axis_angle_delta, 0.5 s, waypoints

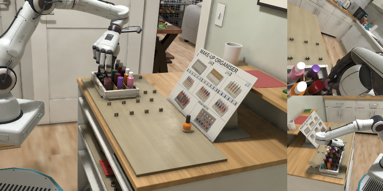R 472 264 120, -5 -4 -100, -25 -97 5, 6, tips 21 51 176, 34 80 178, 8 78 178, -14 61 79, -31 59 72. Camera 702 -1221 668, -3 92 -40, 99 7 8

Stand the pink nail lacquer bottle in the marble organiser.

position: -0.1 0.0 -2.6; rotation: 0.88 -0.43 0.20 0.2; gripper: 0.0; thumb: 0.1 1.2 -0.3; index: -0.2 -0.6 -0.2; middle: 0.0 -0.5 -0.2; ring: 0.0 0.0 0.0; little: 0.1 0.0 0.0
